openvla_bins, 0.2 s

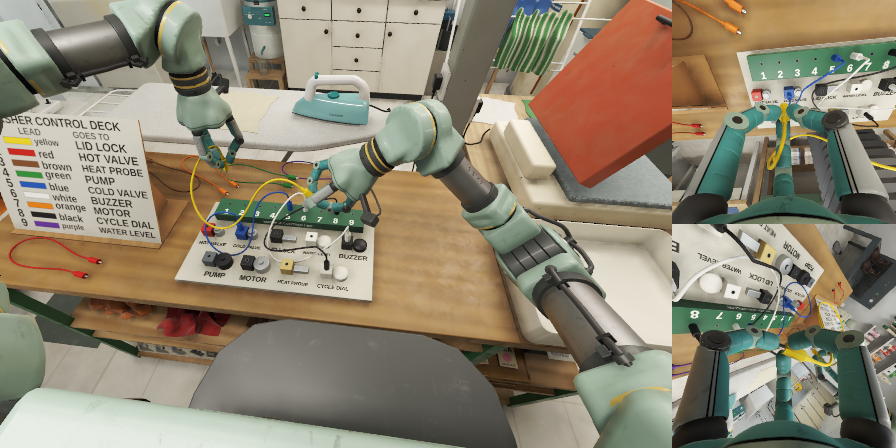R -48 -46 541, -70 38 60, -70 -50 -50, 13, tips 0 -14 132, 12 6 132, -13 7 132. L -243 -140 585, 0 63 78, 95 -25 20, 7, tips 0 12 146, 9 -7 146, -10 -7 146. Base. Camera 1408, 0 -63 -78

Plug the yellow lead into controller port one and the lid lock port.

127 128 128 128 128 128 0 128 128 128 128 128 128 128 128 128 127 128 128 128 128 128 42 128 128 128 128 128 128 128 128 128 128 128 128
